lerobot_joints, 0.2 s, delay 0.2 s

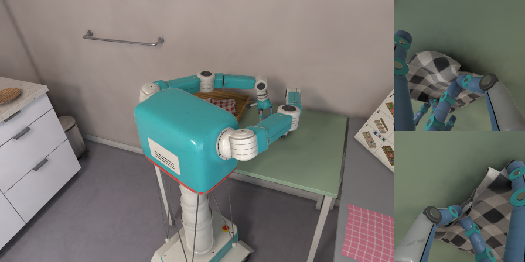R joints 80 20 -76 36 87 -80 -64, 614 -157 29, 0 0 -100, -8 100 0, 0, tips 0 -5 123, 76 0 122, 0 7 121, -75 0 122. L joints 87 8 -76 43 93 -72 -29, 564 -39 67, 4 -20 -98, -20 96 -21, 0, tips 0 5 121, 75 0 122, 0 -4 120, -76 0 122. Torso joints 421. Base. Camera -613 -785 1095, 51 59 -62, 70 -71 -9
{"right_j1.pos": 80.5, "right_j2.pos": 19.6, "right_j3.pos": -76.0, "right_j4.pos": 35.6, "right_j5.pos": 86.9, "right_j6.pos": -79.5, "right_j7.pos": -63.5, "right_grip.pos": 0, "right_thumb_x.pos": 0.0, "right_thumb_y.pos": -4.8, "right_thumb_z.pos": 122.6, "right_index_x.pos": 75.6, "right_index_y.pos": 0.0, "right_index_z.pos": 121.8, "right_middle_x.pos": 0.0, "right_middle_y.pos": 6.5, "right_middle_z.pos": 120.7, "right_ring_x.pos": -75.3, "right_ring_y.pos": 0.0, "right_ring_z.pos": 122.2, "left_j1.pos": 86.8, "left_j2.pos": 8.3, "left_j3.pos": -76.4, "left_j4.pos": 42.5, "left_j5.pos": 92.8, "left_j6.pos": -72.1, "left_j7.pos": -29.0, "left_grip.pos": 0, "left_thumb_x.pos": 0.0, "left_thumb_y.pos": 5.2, "left_thumb_z.pos": 121.1, "left_index_x.pos": 75.2, "left_index_y.pos": 0.0, "left_index_z.pos": 122.0, "left_middle_x.pos": 0.0, "left_middle_y.pos": -3.7, "left_middle_z.pos": 120.3, "left_ring_x.pos": -75.5, "left_ring_y.pos": 0.0, "left_ring_z.pos": 121.9, "t1.pos": 421.5, "forward.pos": 0.0, "left.pos": 0.0, "turn_left.pos": 0.0}

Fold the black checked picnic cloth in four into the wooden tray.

{"right_j1.pos": 80.5, "right_j2.pos": 19.6, "right_j3.pos": -76.0, "right_j4.pos": 35.6, "right_j5.pos": 86.9, "right_j6.pos": -79.5, "right_j7.pos": -63.5, "right_grip.pos": 0, "right_thumb_x.pos": 0.0, "right_thumb_y.pos": 12.2, "right_thumb_z.pos": 110.6, "right_index_x.pos": 75.0, "right_index_y.pos": 0.0, "right_index_z.pos": 121.4, "right_middle_x.pos": 0.0, "right_middle_y.pos": -14.5, "right_middle_z.pos": 105.5, "right_ring_x.pos": -75.2, "right_ring_y.pos": 0.0, "right_ring_z.pos": 122.3, "left_j1.pos": 84.3, "left_j2.pos": 12.7, "left_j3.pos": -74.4, "left_j4.pos": 49.4, "left_j5.pos": 92.6, "left_j6.pos": -67.6, "left_j7.pos": -27.9, "left_grip.pos": 3, "left_thumb_x.pos": 0.0, "left_thumb_y.pos": 8.2, "left_thumb_z.pos": 123.1, "left_index_x.pos": 91.2, "left_index_y.pos": 0.0, "left_index_z.pos": 113.0, "left_middle_x.pos": 0.0, "left_middle_y.pos": -8.7, "left_middle_z.pos": 123.3, "left_ring_x.pos": -91.5, "left_ring_y.pos": 0.0, "left_ring_z.pos": 112.9, "t1.pos": 421.4, "forward.pos": 0.0, "left.pos": 0.0, "turn_left.pos": 0.0}
